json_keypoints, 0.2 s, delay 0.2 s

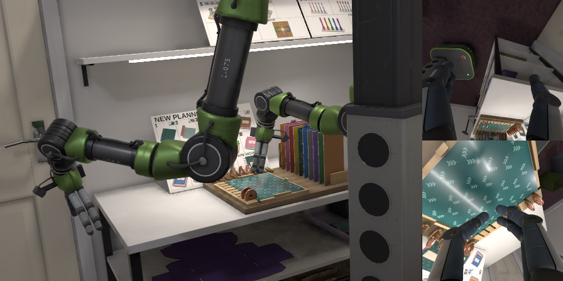R 521 -185 874, -3 34 -94, -69 67 27, 12, tips 0 -15 146, 12 14 146, -12 14 146. L 493 441 893, -2 -21 -98, 100 -7 0, 126, tips 0 75 145, 12 -74 147, -12 -74 147. Base. Camera -581 830 1295, 78 -59 -21, -61 -79 -8
{"right": {"points": [525.0, -226.1, 986.9, 532.3, -196.3, 869.8, 510.1, -174.6, 878.4], "thumb": [0.0, -15.2, 145.6], "index": [11.5, 14.2, 146.4], "middle": [-11.5, 14.2, 146.4]}, "left": {"points": [495.2, 465.1, 1010.4, 566.0, 435.4, 892.7, 420.3, 445.6, 893.2], "thumb": [0.0, 75.4, 145.1], "index": [11.5, -74.1, 146.5], "middle": [-11.5, -74.1, 146.5]}, "base": [0.0, 0.0, 0.000]}

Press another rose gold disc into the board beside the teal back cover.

{"right": {"points": [551.9, -254.4, 990.3, 570.7, -235.9, 872.1, 556.5, -207.4, 878.8], "thumb": [0.0, -14.9, 145.4], "index": [11.5, 13.9, 146.4], "middle": [-11.5, 13.6, 147.1]}, "left": {"points": [495.0, 465.3, 1010.4, 565.8, 435.4, 892.7, 420.0, 445.6, 893.3], "thumb": [0.0, 75.9, 145.0]}, "base": [-0.1, 0.0, 0.000]}
